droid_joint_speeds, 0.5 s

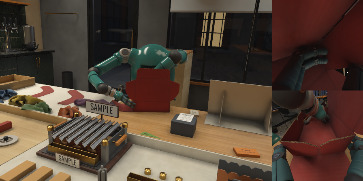R joints 68 55 -51 84 137 -62 3, 496 -58 46, -19 91 -36, 98 21 0, 126, tips 0 -85 139, 12 88 137, -12 87 138. L joints 123 23 -121 93 82 -100 36, 501 168 26, 29 79 -54, -61 59 53, 58, tips 0 90 135, 12 14 125, -12 17 123. Torso joints 401. Base. Camera 1936 220 530, -95 -18 -26, -19 98 4

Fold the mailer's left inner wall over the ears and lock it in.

[0.00, 0.00, 0.00, 0.01, -0.01, 0.01, 0.01, 0.00, 0.000, -0.044, -0.015, 0.000, 0.034, -0.015, 0.000, 0.041, -0.014, -0.01, 0.00, 0.00, 0.00, -0.01, 0.00, 0.00, 0.61, 0.000, 0.008, -0.003, 0.000, -0.001, -0.002, 0.000, 0.000, 0.000, 0.000, 0.000, 0.000, 0.000]
